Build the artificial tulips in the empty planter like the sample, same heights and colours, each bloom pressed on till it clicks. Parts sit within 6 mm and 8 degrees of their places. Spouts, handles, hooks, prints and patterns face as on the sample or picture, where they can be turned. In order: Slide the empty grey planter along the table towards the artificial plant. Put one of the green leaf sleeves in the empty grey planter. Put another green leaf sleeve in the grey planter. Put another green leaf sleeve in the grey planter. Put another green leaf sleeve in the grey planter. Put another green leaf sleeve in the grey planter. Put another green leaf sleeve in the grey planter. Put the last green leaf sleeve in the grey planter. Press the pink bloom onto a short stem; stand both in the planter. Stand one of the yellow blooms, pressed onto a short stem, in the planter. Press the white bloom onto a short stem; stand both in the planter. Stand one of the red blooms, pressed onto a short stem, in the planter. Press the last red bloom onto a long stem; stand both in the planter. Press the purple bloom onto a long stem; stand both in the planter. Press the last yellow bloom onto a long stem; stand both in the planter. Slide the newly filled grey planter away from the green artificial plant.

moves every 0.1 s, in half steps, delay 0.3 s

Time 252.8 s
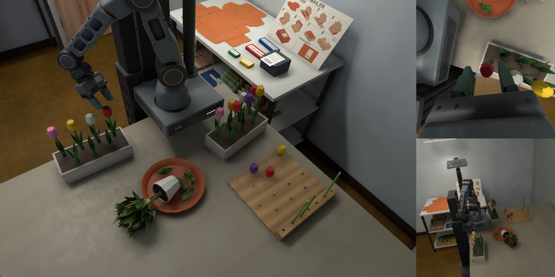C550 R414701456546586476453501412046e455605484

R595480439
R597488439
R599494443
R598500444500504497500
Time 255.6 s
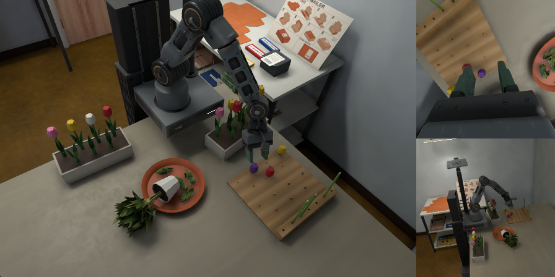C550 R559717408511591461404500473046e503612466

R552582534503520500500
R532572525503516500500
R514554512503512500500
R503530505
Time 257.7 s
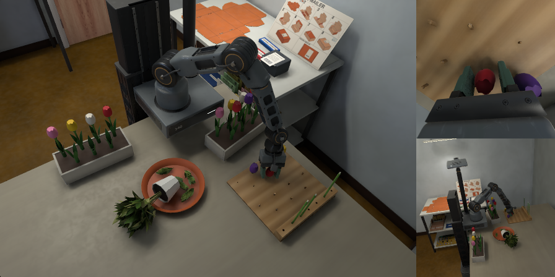C550 R578758417501593463400500496046e535642458

hold
hold
hold
hold
hold
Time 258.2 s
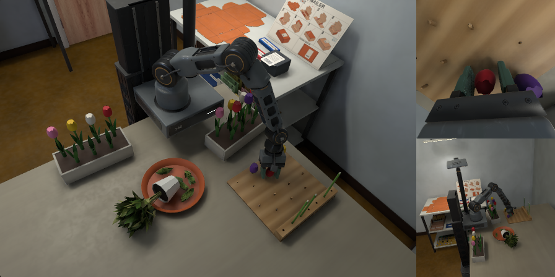C550 R578758417501593463400500496046e535642458

hold
hold
R500482500500500500494
R500462497
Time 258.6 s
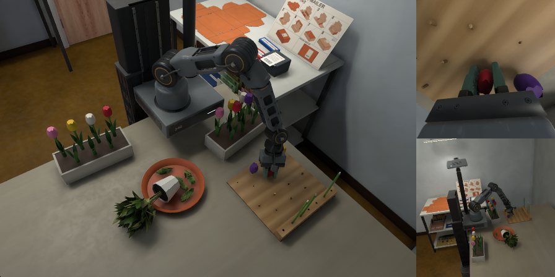C550 R578758417501593463400500496026e535642458

R504444483
R509436465
R514428446
R518422433
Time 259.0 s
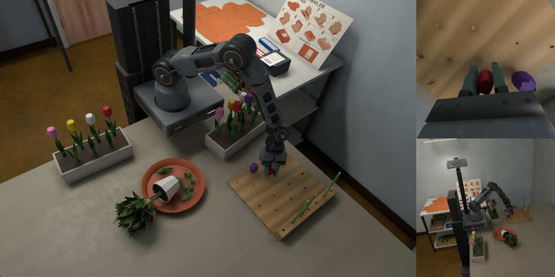C550 R578755417502593463400500496026e533640459

R519420426
R520422425
R521424423
R522424422
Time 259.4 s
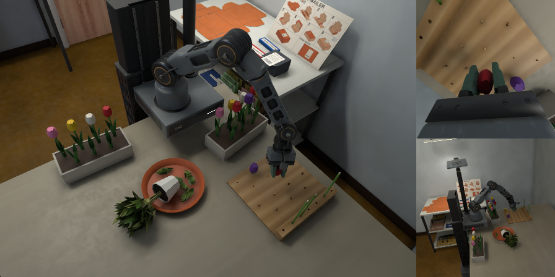C550 R581738405501593463400500496026e528634457

R521426423
R521426420
R521428420
R521430420
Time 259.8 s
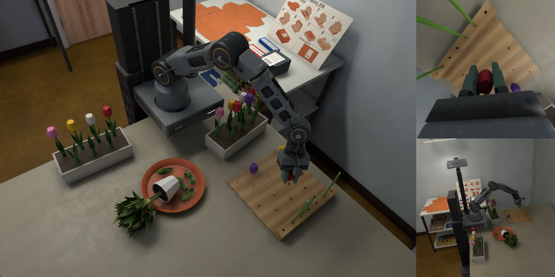C550 R585724391501593463400500497026e525634452

R521438423
R520448428
R517468443
R510488464
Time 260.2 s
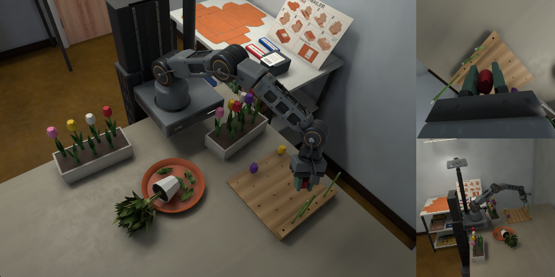C550 R590706373501593463400500497026e526641446

R504498483
hold
hold
hold
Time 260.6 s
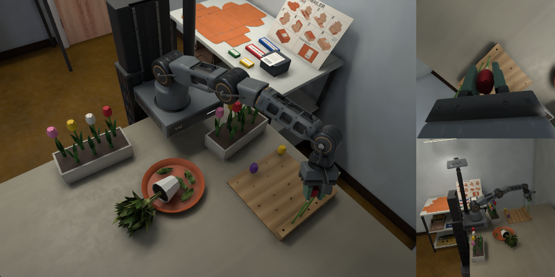C550 R592701362501593463400500497028e529658439

hold
hold
hold
R500512500
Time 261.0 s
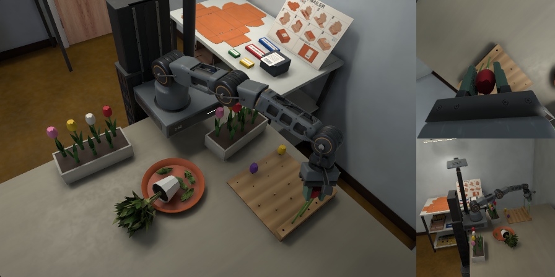C550 R592701362501593462400500497032e530660438

R499524502
R499524502
R500516500
R500510497
R501508496
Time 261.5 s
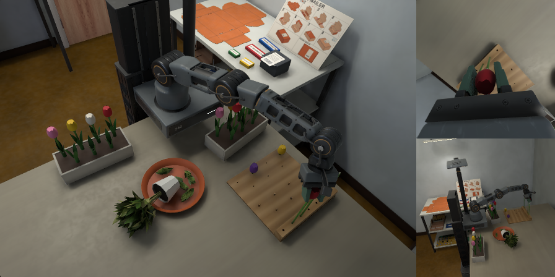C550 R592703362501593462400500497033e530659438

R500508497
R499510502
R494512500
R490512499
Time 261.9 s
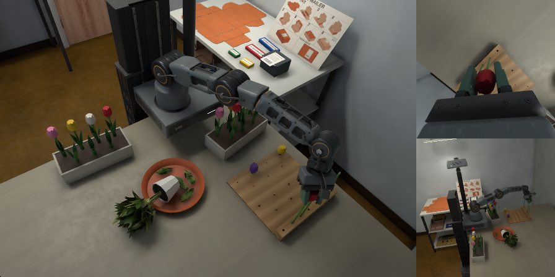C550 R592706362501593462400500497034e530660438

hold
hold
hold
R500514500
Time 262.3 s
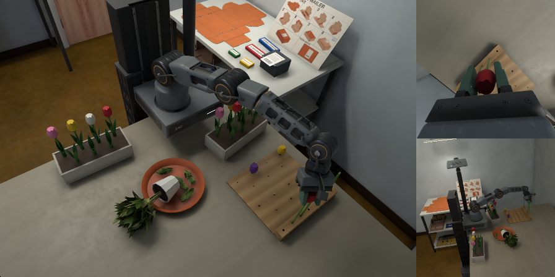C550 R591708362501593462400500497034e529658438

R498522499
R500530497
R500536497
R498538499
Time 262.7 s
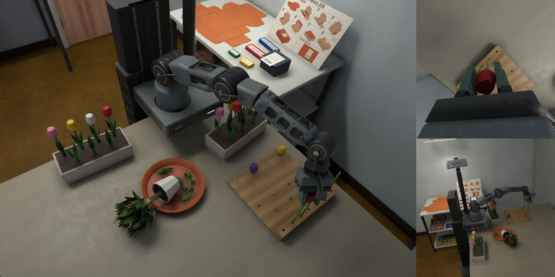C550 R591708362501593462400500497034e529657438

hold
hold
hold
R501526498503500503504
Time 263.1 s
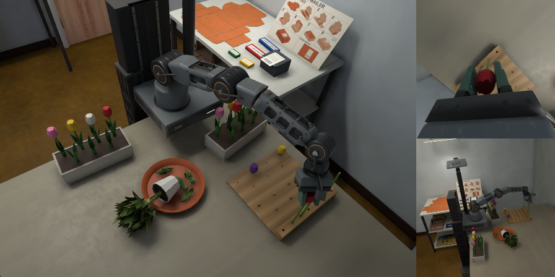C550 R591708362502592461400501497034e529657438

R500518500
R501508498
R500498500
R501482498
R500462500
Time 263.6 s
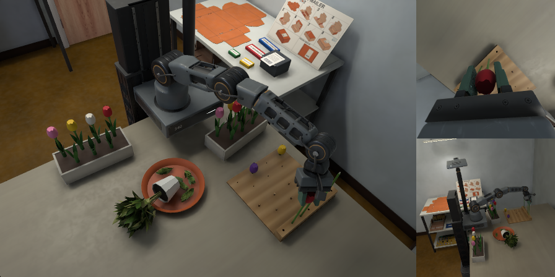C550 R591708362502592462400500497034e529657438

R502446501
R497442503
R481450507500502500500
R457458513500504500500
